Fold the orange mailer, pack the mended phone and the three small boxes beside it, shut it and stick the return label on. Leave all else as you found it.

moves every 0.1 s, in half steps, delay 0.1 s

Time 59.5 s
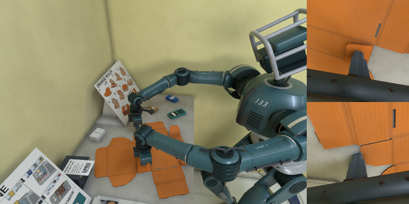C532 R472685461500600501520501402000e536617499 L484679400496598520519520404000e548619348

L500524500
R500500489 L501520498
R500490489
R501480487
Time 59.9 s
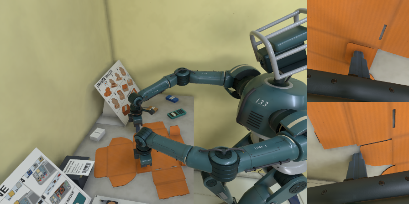C532 R472685461500600501519501402000e536616498 L483682401495598521519521404000e548621348

R500472485
R501468481
R503462471
R505460459
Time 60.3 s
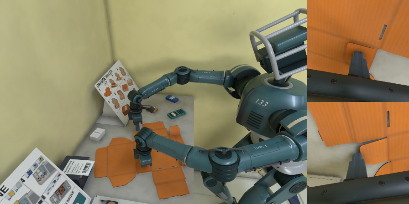C532 R473679459500600501519501402000e536613498 L483682401495598521519521404000e548621348

R509466445492498499500
R510480437486498497500
R511500433481498495500
R508506441478500496500
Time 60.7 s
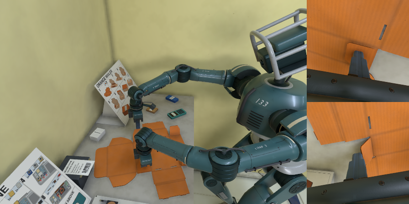C532 R475672451500600497520497402000e535611496 L483682401495598521519521404000e548621348

R509514445480500496500
R508522447480500496500e497514490
R507534455486500497500
R505542465
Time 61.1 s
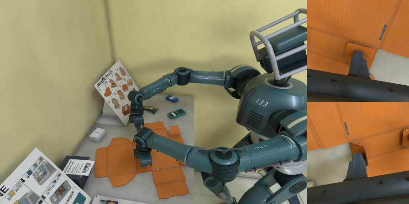C532 R477675438504598481520481404000e535615493 L483682401495598521519521404000e548621348

R502546477498500499500
R499540491 L501518498
R497510503502500501500 L500500494496500499500
R496474509504500500500 L503478488494500498500
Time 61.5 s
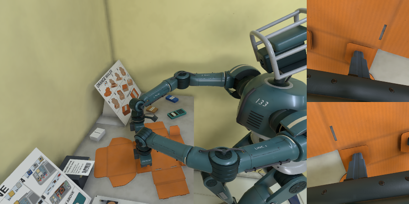C532 R478683434504598479519479404000e534619491 L483682401495598521519521404000e548621348

R494448521508500501500 L504450478492500499500
R495432530512500503500 L505432470488500497500
R498434544518500503500 L514432460482500497500
R502444555522500504500 L521440448478500496500
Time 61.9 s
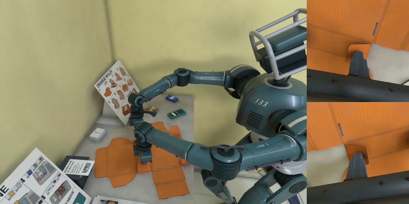C532 R477674438503599485520485403000e535613492 L484674397497599515519515403000e548615347

R504458549520500504500 L524456451480500496500
R504472538514500503500 L520470465484500496500
R503488520508500501500 L511486483
hold
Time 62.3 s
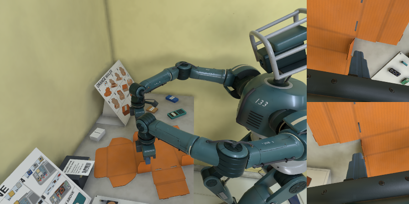C532 R477664448500600499520499402000e536606496 L489664387499600501519501402000e550608343

L501502498
hold
R502500501500500500540 L501500503500500500540
R510498502498512499540 L510500519499500504540
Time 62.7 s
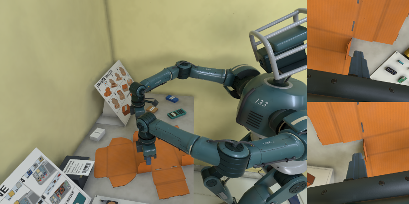C532 R478664449500600500520500402000e536605496 L489663386500600500519500402000e550608342

R517496505496526499540 L522500541498500506540
R529492509494542498540 L536504561498500510540
R537492510495554496540 L545508576497500512540
R541490510495558496540e517482543 L549524573498502510535
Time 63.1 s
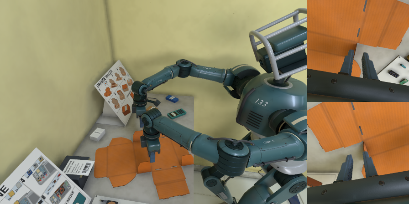C532 R481663450501600498502498400028e537604501 L494663394495600499520500402025e550607343

R542490508493560495540 L547542561500502506500
R544492509493560497540 L543558545501500503500
R546494508494560498540 L536564534
R554500506493560502540 L525558523e495518513
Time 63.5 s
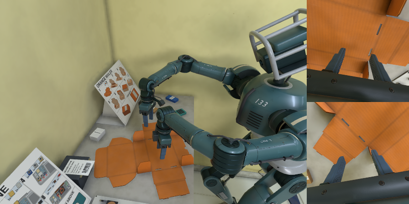C532 R492661452501600493454494411069e542601513 L504673408490599498519500402060e548611346

R559506502492560503537 L515548512e496516509
R566510500491558505500 L507538505
R568510497491558507500 L502532501
R572512496491560507500e531488540 L500528500
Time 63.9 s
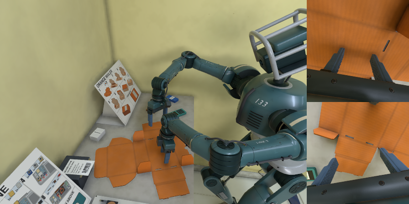C532 R505662453493599488422487439105e549599524 L507683411490599498519500402060e548614348

R572514496491558507500 L500530500
R557514497493550506500 L500532500
R542510497494538504500
R522508498496522500500
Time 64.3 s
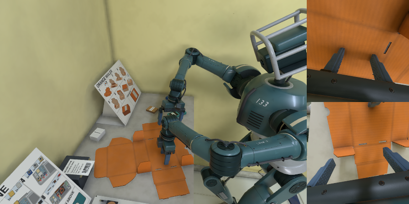C532 R518664452483598487406480471110e553598529 L507684411489599498519500402060e548614348

R506504500498508499500
L500532500
L500532500500500500500
hold
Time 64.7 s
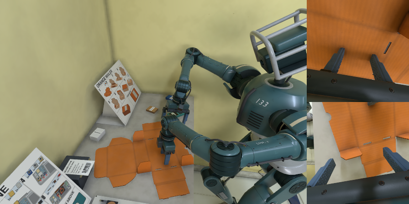C532 R521665452481597487404479481110e554598530 L507684411490599498519500402060e548614348

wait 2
R496502500
R494504500
R494504500
hold
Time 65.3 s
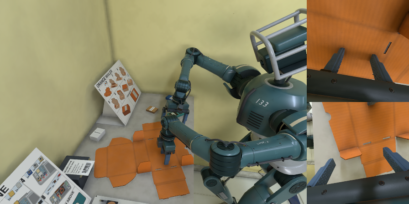C532 R521665452481597487404479481110e554598530 L507684411489599498519500402060e548614348

hold
R497526503
R498548506
R498558506
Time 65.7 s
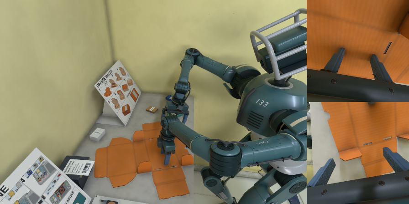C532 R521669452481597487404479481110e553599530 L507684411489599498519500402060e548614348

R497550503500502500500e492512493
R497532501e494506493
R496510500500500500500
R490494498
